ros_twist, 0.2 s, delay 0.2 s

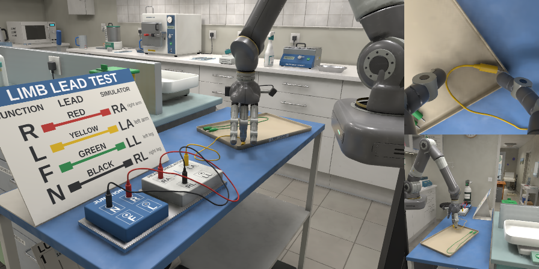R 417 -226 49, 0 -3 -100, -14 99 -3, 69, tips 0 -47 174, 30 125 157, 0 45 176, -30 122 159. Base. Camera 299 857 409, 22 -92 -33, -97 -24 1

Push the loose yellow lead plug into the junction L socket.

twist: {linear: {x: 0.003, y: -0.054, z: -0.005}, angular: {x: 0.00, y: 0.00, z: 0.00}}
gripper: {position: 0.070}
thumb: {thumb_x: 0.000, thumb_y: 0.000, thumb_z: 0.000}
index: {index_x: 0.000, index_y: 0.000, index_z: 0.000}
middle: {middle_x: 0.000, middle_y: 0.000, middle_z: 0.000}
ring: {ring_x: 0.000, ring_y: 0.000, ring_z: 0.000}
cmd_vel: {linear: {x: 0.000, y: 0.000}, angular: {z: 0.00}}
